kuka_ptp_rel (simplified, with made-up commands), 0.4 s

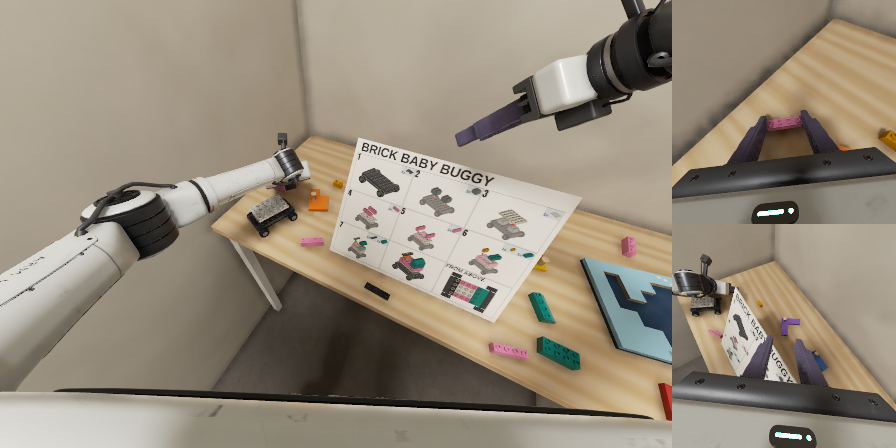R joints 105 66 -83 115 -93 70 28, 532 -233 324, 58 27 -77, 42 -91 0, 40. L joints 69 14 -84 51 -148 61 76, 737 197 24, 62 25 -74, 39 -92 1, 63. Torso joints 372. Base. Head 2 51. Camera 146 3 536, 63 2 -78, 4 -100 0

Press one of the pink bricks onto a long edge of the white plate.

L: PTP_REL {A1 3.15, A2 5.69, A3 1.52, A4 14.24, A5 0.53, A6 12.50, A7 4.93}
L: GRIP(52.5)
